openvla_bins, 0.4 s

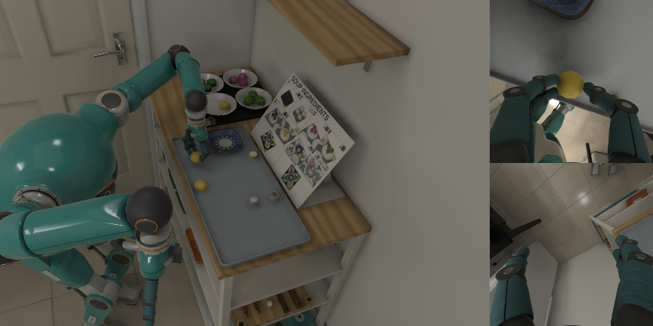R -164 240 786, -7 72 70, 15 -68 72, 126, tips 0 -75 146, 12 74 147, -12 74 147. L -172 -31 1437, -7 72 69, 68 54 -49, 35, tips 0 26 145, 12 -26 146, -12 -27 146. Base. Camera 1039, 7 -72 -69

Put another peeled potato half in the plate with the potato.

128 128 128 128 128 128 255 128 128 128 128 128 128 128 128 128 136 74 138 132 88 89 41 128 128 128 128 128 128 128 128 128 128 128 128
